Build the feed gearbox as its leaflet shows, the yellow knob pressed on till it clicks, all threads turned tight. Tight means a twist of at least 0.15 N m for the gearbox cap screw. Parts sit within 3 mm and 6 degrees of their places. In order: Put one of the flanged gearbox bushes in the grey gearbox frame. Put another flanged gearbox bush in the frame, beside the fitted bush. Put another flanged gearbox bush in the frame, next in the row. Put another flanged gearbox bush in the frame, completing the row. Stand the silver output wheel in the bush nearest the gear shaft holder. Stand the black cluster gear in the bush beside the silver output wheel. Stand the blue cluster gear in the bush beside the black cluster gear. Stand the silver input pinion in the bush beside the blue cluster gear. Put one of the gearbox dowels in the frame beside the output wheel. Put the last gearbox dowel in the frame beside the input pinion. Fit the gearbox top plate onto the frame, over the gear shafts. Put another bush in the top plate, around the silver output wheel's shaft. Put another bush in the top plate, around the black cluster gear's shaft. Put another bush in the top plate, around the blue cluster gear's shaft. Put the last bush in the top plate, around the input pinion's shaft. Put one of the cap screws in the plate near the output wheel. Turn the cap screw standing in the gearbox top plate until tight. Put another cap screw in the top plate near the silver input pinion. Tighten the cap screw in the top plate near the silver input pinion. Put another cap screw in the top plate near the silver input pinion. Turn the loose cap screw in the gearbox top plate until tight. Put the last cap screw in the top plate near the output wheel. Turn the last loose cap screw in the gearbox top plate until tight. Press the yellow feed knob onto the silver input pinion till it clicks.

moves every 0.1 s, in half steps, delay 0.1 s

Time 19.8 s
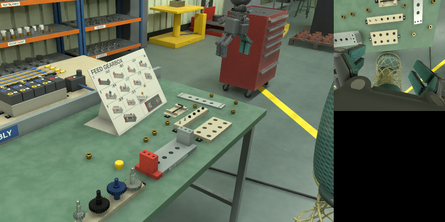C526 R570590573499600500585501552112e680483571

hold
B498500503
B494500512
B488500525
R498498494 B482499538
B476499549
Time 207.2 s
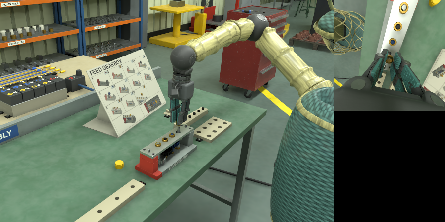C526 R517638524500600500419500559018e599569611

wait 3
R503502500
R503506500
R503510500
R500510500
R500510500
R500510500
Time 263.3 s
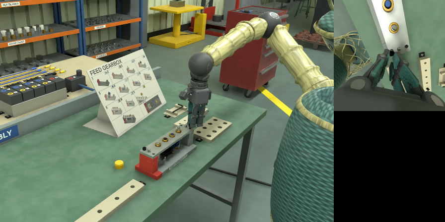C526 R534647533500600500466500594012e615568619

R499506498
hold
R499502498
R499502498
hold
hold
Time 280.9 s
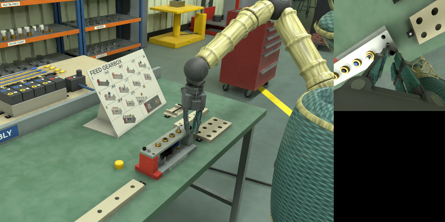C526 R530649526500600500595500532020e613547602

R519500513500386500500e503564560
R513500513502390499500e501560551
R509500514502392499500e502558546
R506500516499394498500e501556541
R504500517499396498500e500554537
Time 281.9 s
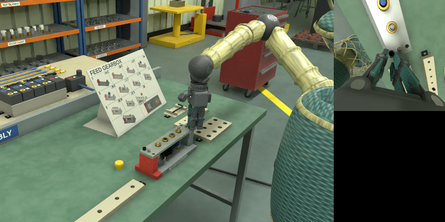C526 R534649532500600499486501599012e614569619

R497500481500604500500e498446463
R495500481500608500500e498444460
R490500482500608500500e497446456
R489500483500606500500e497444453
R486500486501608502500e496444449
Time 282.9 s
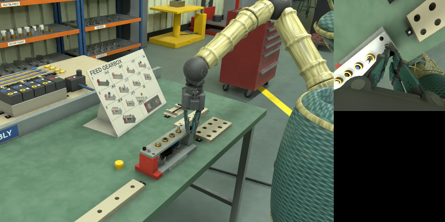C526 R529649526500600500600500497012e613542597

hold
hold
R503500497500480500510
R507500499498456501507e502526527
R513498500498426501500e502544546
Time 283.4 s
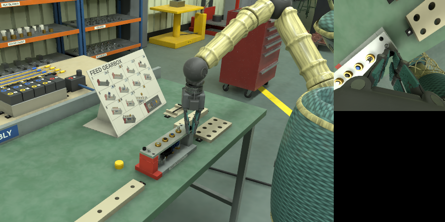C526 R530649526500600500599500511020e613544599

R516500507500400500500e502556556
R516500510500390500500e502560556
R515500511500392500500e503560550
R510500515500394500500e502558546
R507500515502394499500e499558543
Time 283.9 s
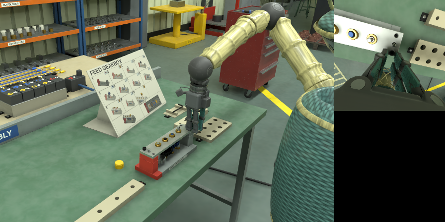C526 R533649528499600500555501584019e614557611

R503500516502394499500e498556538
R501502517499396498500e499552533
R500500513499424498481e498538523
R499500498500500500500e499500498
R500500484501570502500e499464477
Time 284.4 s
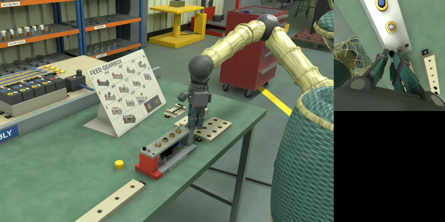C526 R534649532500600499483501599012e614570620

R497500481503602500500e499446464
R495500481500608500500e497442459
R490500482500608500500e498444457
R489500483500608500500e497444453
R486500486500608500500e497442450
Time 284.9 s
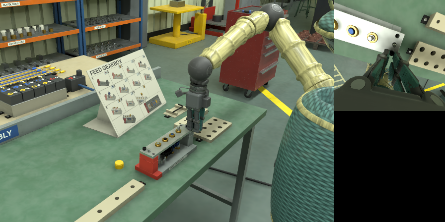C526 R533649528500600500565500576012e613558611

R483500489501610502500e496440446
R484500493501600502500e499446449
R488500495501574502500e501460460
R496500498498522501510
R508500501498450501508e503524526
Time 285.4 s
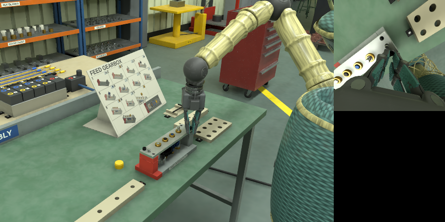C526 R529649526500600500600500505015e613544599

R517500504500402500500e501550551
R518500509500386500500e502562558
R515500511500388500500e504562554
R512500514500390500500e504558549
R509500514500392500500e502556543
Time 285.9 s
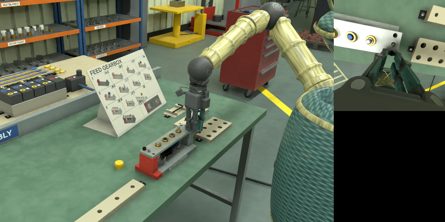C526 R533649528499600500559500581020e614556610

R504500515500396500500e501554538
R501500517502400499500e500552534
R500500516502416499500e498542525
R499500508500442500480e497528515
R500500497500502500500
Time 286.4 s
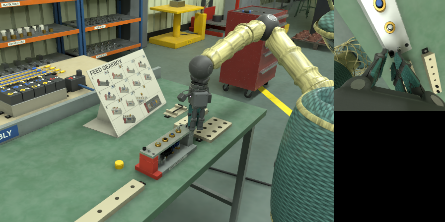C526 R534649533499600500475500597020e614570620

R501500486500564500500e499468480
R500500482500596500500e498454470
R496500480500606500500e498448463
R493500482500608500500e497444459
R490502482500608500500e497444456
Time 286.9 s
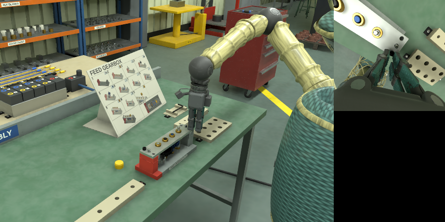C526 R534649529500600500542500591011e614563615

R487502485500608500500e497444453
R484502487498608501500e497444450
R484502490498606501500e498444447
R486502493500584500500e500456456
R492502496500548500510e499476474
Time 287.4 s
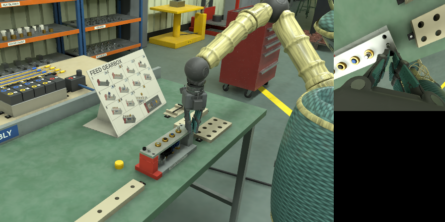C526 R529649527500600500600500509011e613545599

R503502497498480501508e500512513
R514502501498416501500e500546547
R518502509500388500500e503562560
R517498511500386500500e503562557
R513498510499390498500e503560550
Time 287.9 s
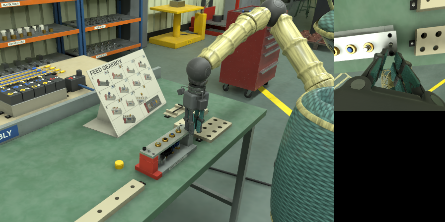C526 R532649527499600500580501560019e613552606

R509500514499392498500e500558544
R504502517500394500500e502556540
R504500517500396500500e500552534
R502500514502408499500e497546528
R499500511502430499500e497534518
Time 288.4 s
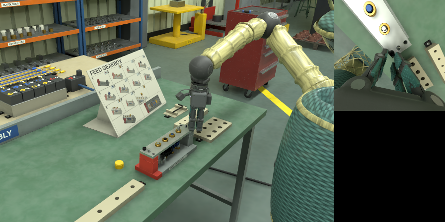C526 R534649532500600500485500599019e614570620

R498502504500476500481e499512506
R501500492500542500500e501478489
R502498483500586500500e498456473
R497498481500604500500e500448466
R495498481500606500500e498444460
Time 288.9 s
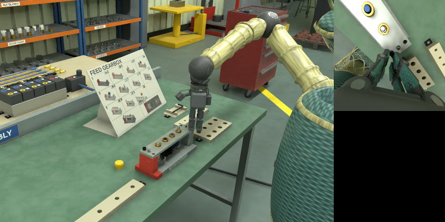C526 R534649531500600500514500599012e614567618

R490498482500606500500e498444457
R489498483501608502500e496444454
R486500486501608502500e497442450
R483498489500610500500e498440447
R485498492500594500500e499450452
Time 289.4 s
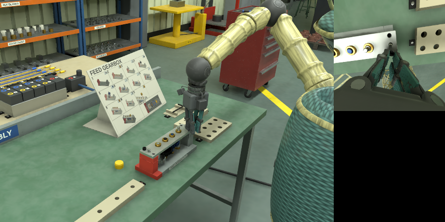C526 R531649527500600500596500529012e613549603

R488500495501568502500e500464463
R492500496501538502500
R497498497500516500500
hold
hold
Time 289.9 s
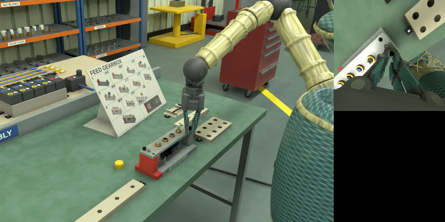C526 R529649527500600500600500495012e613544598

R503498497500478500510
R507498496500454500508e499522524
R513498500500426500500e498540541
R515502506500400500500e500554552
R516502510500392500500e502560553
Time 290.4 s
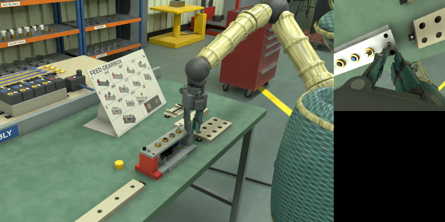C526 R531649526500600500593500537020e613548603

R515500511500392500500e503560550
R512500514502392499500e502558546
R507500518502392499500e502556540
R504500517500394497500e501554536
R501500517499398498500e499552533
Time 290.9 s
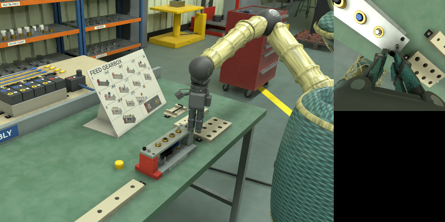C526 R534649531500600500507500600020e614567618

R499502511500424500480e498538523
R499502498500500500500e499500498
R501500486500570500500e499464477
R499500480500600500500e499448467
R496500480500606500500e496444461
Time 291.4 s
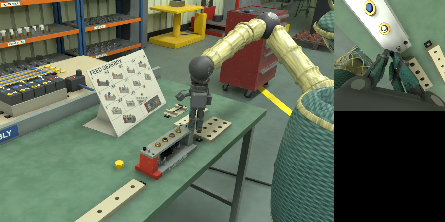C526 R534649530500600500520500598012e614565617

R492500481500608500500e497444459
R489500483500608500500e496444454
R486500486500608500500e496444451
R483500489500610500500e498442447
R485500492501600502500e497448450
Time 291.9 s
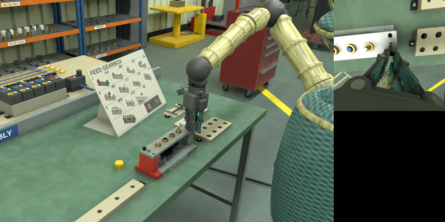C526 R531649527500600500590500543012e613553607

R488500495501574502500
R495498497500524500510
R507498499500454500507e501524523
R516498500500404500500e501550548
R518500509500388500500e501558554
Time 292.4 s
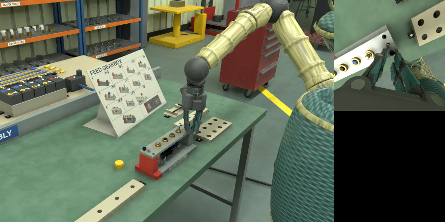C526 R530649526500600500596500528019e613548602

R515500511500388500500e501560551
R512500514500390500500e503558547
R510502515502392499500e502556543
R506502516502396499500e500554537
R503502516500398500500e501552533
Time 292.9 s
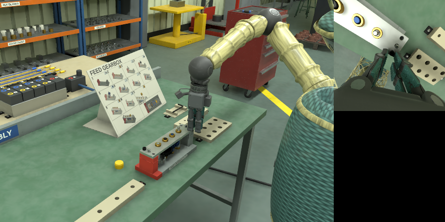C526 R534649530500600500515500599019e613566617

R500500516500414500500e501542526
R499498511500440500481e498530517
R499500498500496500500e497502500
R500500487500558500500e497472481
R500500482500594500500e498452470
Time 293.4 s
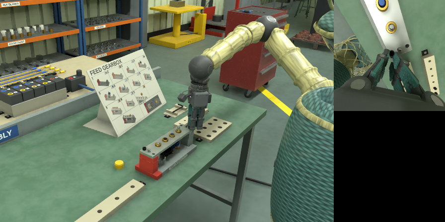C526 R534649532500600500491500600012e613570620

R496500480500606500500e499446464
R495500481500608500500e497444459
R490500482500606500500e497444459
R487500485500606500500e496444454
R484500487500608500500e497444450
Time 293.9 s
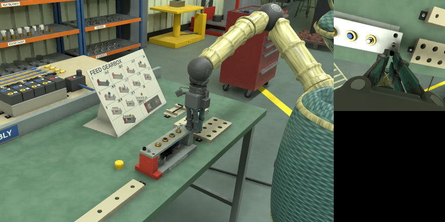C526 R532649528500600500573500569011e613558611

R484500490500608500500e498444447
R485500494501588502500e498454457
R491500495501554502510
R502500499500488500508
R513500500498424501500e502542540
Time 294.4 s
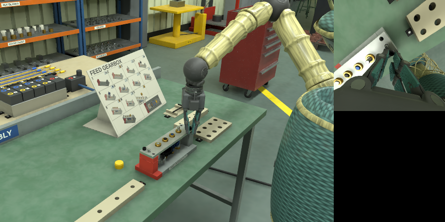C526 R529649526500600500600500510018e613546600

R518500506500394500500e502562558
R517500511500388500500e504562554
R513500513500388500500e504558549
R509500514500392500500e503558544
R506500516500394500500e501556538
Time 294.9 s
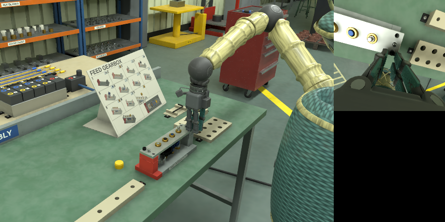C526 R533649529499600500552501585020e613559612

R504500517502396499500e500552534
R503500516502404499500e499546530
R499500511502426499500e497536521
R498500504499464498481e498518510
R499500493500528500500
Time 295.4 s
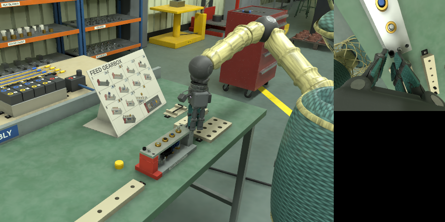C526 R534649533500600500473500596018e613573621

R501500486500580500500e501460476
R500500482500602500500e498454470
R496500480500606500500e498448463
R492500481500608500500e497444459
R502500506500460500500e501522517
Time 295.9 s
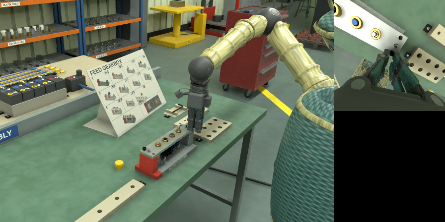C526 R533649529500600500557500582012e613560612

hold
hold
hold
hold
R498502494500520500500
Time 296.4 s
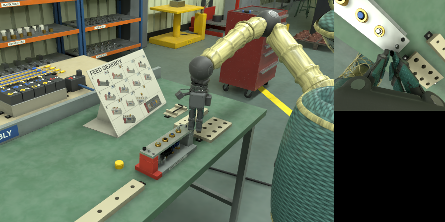C526 R534649530499600500522500598011e613566617

R498502491500536500500
R498504494502528499500
R499504496
R499504498499504498500
hold
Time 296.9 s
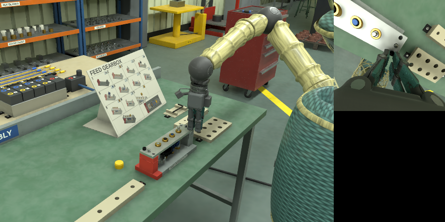C526 R534649529500600501539499592011e613562614

R499504498499502498510
R499502498500500500509
Re498508504
hold
hold
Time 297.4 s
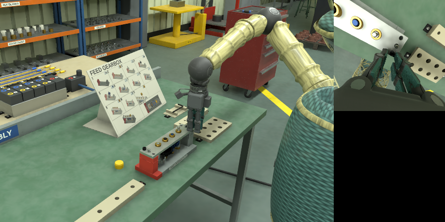C526 R533649529500600501539499592021e613562614

hold
hold
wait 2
R501484502
R501470510502498499500
R502466537
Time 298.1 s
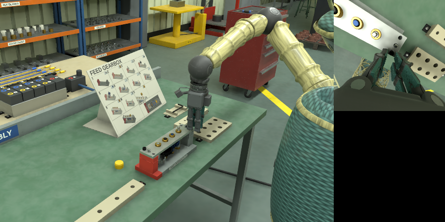C526 R534647530500600501539499592021e613562614

R507472567500496500508e551514533
R510482593500494500500e564528545
R511494603500494500500e568532544
R511498603500496500500e567532540
R511498603500496500500e565532537
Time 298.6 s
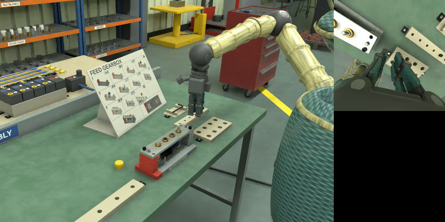C526 R535642551500600501535499594021e627566623

R510498606500494500500e562532534
R510500606502494499500e558532529
R510500606502494499500e556530526
R512500605e553530523
R512504605500496500500e551530520
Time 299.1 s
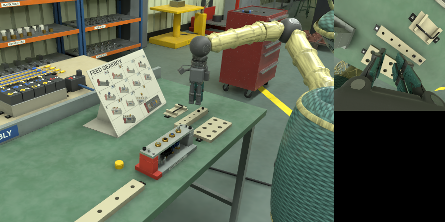C526 R538642581500600500530500595029e644575632

R509514602501494502500e544532518
R508536590503494500500e533534517
R506558573502494499500e523538518
R503570544e510536515
R501566520501496502500e502532512
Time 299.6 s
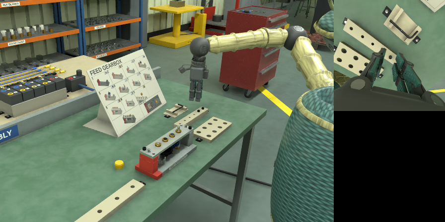C526 R540653606501600500525500597029e655587639

R500544503
R502522499
R500506497
hold
R499500498
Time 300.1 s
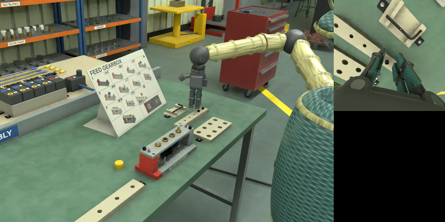C526 R540660606500600500524500597029e655590640

hold
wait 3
R502516499
R502530499
R502528499499502498500
R500518497
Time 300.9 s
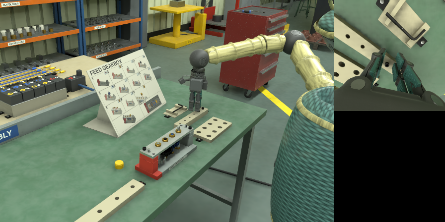C526 R541665606500600500524500597029e655591640

R500508497500500500500
hold
hold
R500500500500500500472
hold
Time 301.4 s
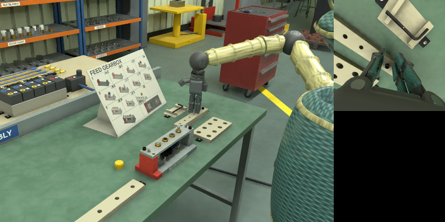C526 R541666606500600500524500597029e655591640

hold
hold
hold
hold
R499480498
R499458498e502488496
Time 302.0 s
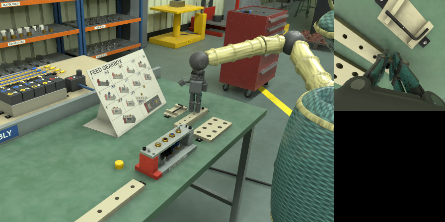C526 R541666606500600500524500597012e655591640

R499432496502494499500e502480493
R497414490502486499500e499472490
R491406474500482500500e490462485
R484412456500480500500e477460482
R475432435499480498500e461462481
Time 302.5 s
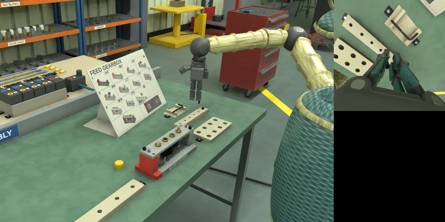C526 R539645602500600500514500599012e653582637

R468458418499482498500e446466480
R466480406500482500500e438472479
R465494402500480500500e434478480
R465500402500480500500e430482478
R465502402498480501500e430482475
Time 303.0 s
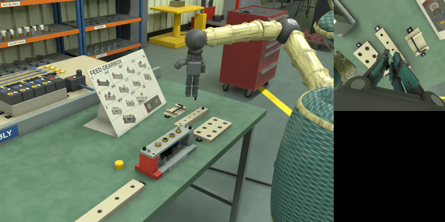C526 R532636581501600501498499600012e640576632

R465502402498480501500e429482471
R463500400498482501500e426484468
R463500400500482500500e424486465
R463502403499480498500e424486462
R467506408497482500500e430490462
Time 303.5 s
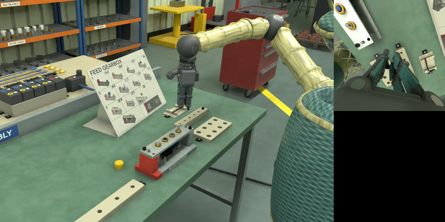C526 R522637551500600501478499597012e616570621

R472510419498484501500e438496466
R481518446498488501500e455502478
R488524471498494501500e472510492
R497522490498498501500
R500516497
